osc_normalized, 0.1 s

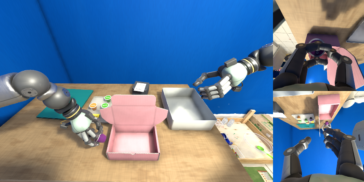R 549 -181 306, -13 81 -57, -99 -17 -1, 42, tips 0 -31 145, 23 29 147, 0 29 147, -23 29 147. L 390 227 112, 5 -41 -91, 99 14 0, 40, tips 0 25 144, 23 18 116, 0 -33 147, -23 19 116. Base. Camera 141 15 557, 80 13 -59, 17 -99 0

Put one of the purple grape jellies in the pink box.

[0.000, 0.000, 0.000, 0.000, 0.000, 0.000, 0.33, 0.000, 0.000, 0.000, 0.000, 0.000, 0.000, 0.000, 0.000, 0.000, 0.000, 0.000, 0.000, 0.010, -0.044, 0.014, 0.113, 0.013, 0.003, 0.60, 0.000, 0.000, 0.000, 0.000, 0.000, 0.000, 0.000, 0.000, 0.000, 0.000, 0.000, 0.000, 0.000, 0.000, 0.000]
